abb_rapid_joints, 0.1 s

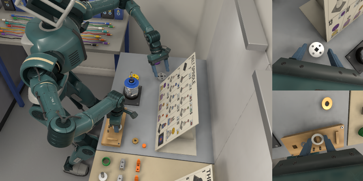R joints 104 59 -122 126 -96 70 65, 352 -239 42, -1 0 -100, 1 -100 0, 41. L joints 87 46 -103 97 -96 45 3, 539 147 51, 32 -38 -87, -76 -65 0, 71. Torso joints 373. Base. Camera 517 -911 1103, -8 65 -76, 99 13 1
T_ROB_R: MoveAbsJ [103.6,59.1,-122.3,125.8,-96.0,69.6,65.5], vmax, fine, tool0;
T_ROB_R: g_MoveTo 40.8;
T_ROB_L: MoveAbsJ [87.0,46.4,-103.3,97.3,-95.7,45.3,2.7], vmax, fine, tool0;
T_ROB_L: g_MoveTo 70.8;
Set_torso [372.8];
Set_base [0.0,0.0,0.0];

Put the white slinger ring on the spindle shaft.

T_ROB_R: MoveAbsJ [105.7,57.2,-119.8,126.4,-92.6,72.0,65.3], vmax, fine, tool0;
T_ROB_R: g_MoveTo 29.6;
T_ROB_L: MoveAbsJ [87.0,46.4,-103.3,97.2,-95.6,45.3,2.7], vmax, fine, tool0;
Set_base [-0.2,0.0,0.0];
